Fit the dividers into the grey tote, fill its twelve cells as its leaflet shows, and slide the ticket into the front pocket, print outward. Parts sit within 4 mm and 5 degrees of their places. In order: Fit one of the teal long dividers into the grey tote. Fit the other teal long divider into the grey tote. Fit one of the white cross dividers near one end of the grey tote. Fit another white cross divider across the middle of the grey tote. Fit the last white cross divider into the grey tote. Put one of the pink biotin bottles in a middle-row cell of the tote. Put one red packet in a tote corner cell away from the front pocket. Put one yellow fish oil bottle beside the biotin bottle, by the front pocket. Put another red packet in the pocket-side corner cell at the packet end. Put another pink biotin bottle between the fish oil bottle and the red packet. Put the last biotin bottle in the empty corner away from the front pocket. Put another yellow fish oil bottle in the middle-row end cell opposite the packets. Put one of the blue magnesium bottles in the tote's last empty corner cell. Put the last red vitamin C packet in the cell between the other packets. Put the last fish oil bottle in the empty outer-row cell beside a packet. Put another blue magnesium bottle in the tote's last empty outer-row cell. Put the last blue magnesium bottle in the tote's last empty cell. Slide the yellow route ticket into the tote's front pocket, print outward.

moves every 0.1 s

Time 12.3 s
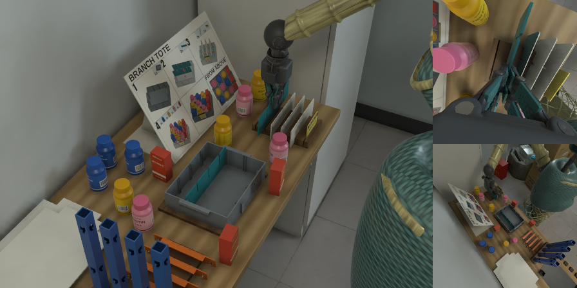C543 R539771597499600501588501453002e642655578

R488460474e502482482
R482467463e494483481
R480476457e487485480
R478484453e482486479
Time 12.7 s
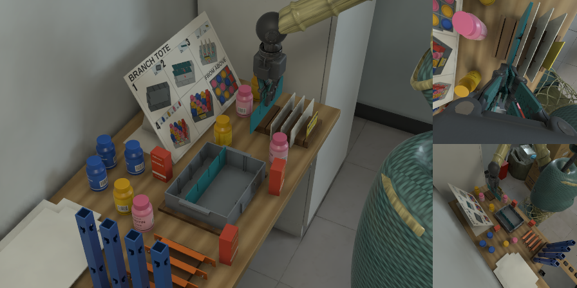C543 R531758581499600501588501453002e640648570

R477488452e481488479
R477490451e479490479
R477492451e478491478
R477492451e478491477
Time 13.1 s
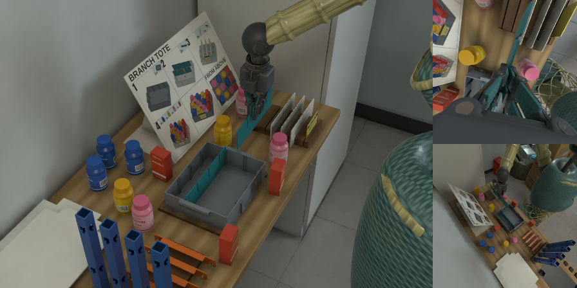C543 R521754560499600501588501453002e630643560

R477492451e478492477
R477492451e478494477
R477493452e477495477
R477496451e476496476
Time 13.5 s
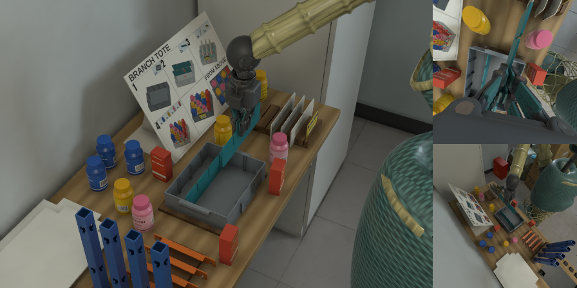C543 R512751539499600501589501453002e620640549

R477500452e475497476
R479509455e473501478
R482518461e472504482
R488524475e477507489
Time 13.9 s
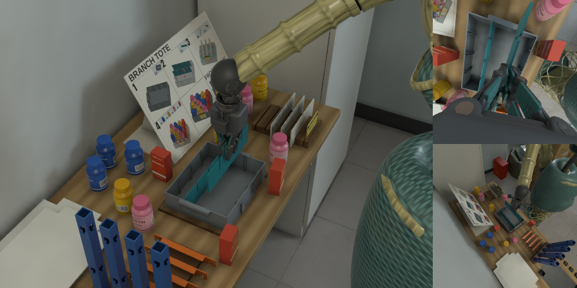C543 R503756520499600501589501454002e608640539

R495524489e484507496
R499518497
R500510500
R500504500
